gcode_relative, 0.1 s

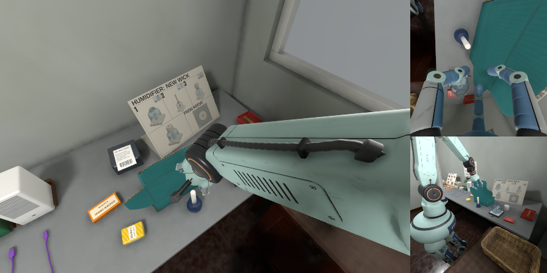R 277 328 250, 28 25 -93, 74 56 38, 38, tips 0 -27 146, 23 14 147, -24 14 147. Base. Head 17 50. Camera 45 232 720, 61 18 -77, 29 -96 0

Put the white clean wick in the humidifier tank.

G91 G1 X-3.5 Y2.1 Z-21.9 A-0.4 B-0.6 C1.5 S38.2
